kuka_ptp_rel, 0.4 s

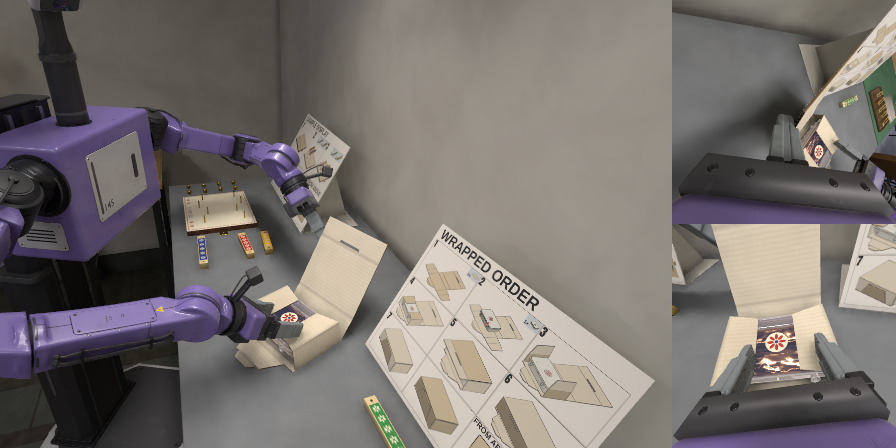R joints 55 73 104 116 86 24 -30, 530 -176 63, 53 66 -53, 79 -62 3, 82. L joints 65 39 114 108 31 75 51, 586 46 140, 58 -40 -71, -5 -89 46, 0. Torso joints 679. Base. Camera 696 -858 647, -8 88 -46, 99 11 3

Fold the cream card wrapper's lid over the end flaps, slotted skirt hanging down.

R: PTP_REL {A1 -0.02, A2 0.04, A3 0.01, A4 0.02, A5 0.09, A6 -0.03, A7 -0.08}
R: GRIP(82.4)
L: PTP_REL {A1 11.94, A2 -7.10, A3 -6.29, A4 -0.10, A5 2.09, A6 13.12, A7 -10.18}
